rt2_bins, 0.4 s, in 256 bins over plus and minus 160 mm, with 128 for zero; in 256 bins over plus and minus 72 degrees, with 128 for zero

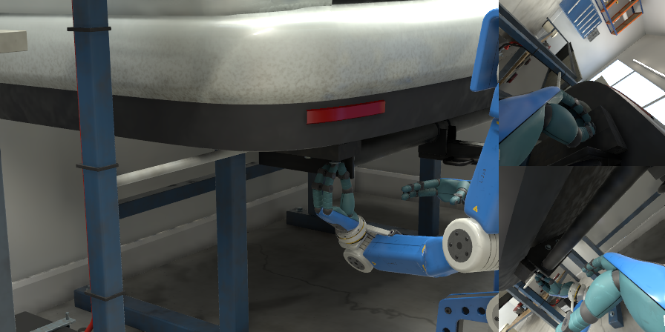R 346 46 98, 12 99 0, 99 -12 0, 96, tips 15 -12 123, 21 106 124, 4 106 125. L 452 246 179, 1 0 100, -21 -98 0, 8, tips 19 -34 124, 23 -56 124, 6 -56 124. Base. Camera -426 1580 547, 62 -75 -22, -78 -63 -2

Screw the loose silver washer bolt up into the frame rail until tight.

0 128 128 128 128 128 128 0 128 128 128 128 128 128 128 128 128 128 128 128 128 127 46 218 128 130 128 128 125 128 127 125 128 128 128 128
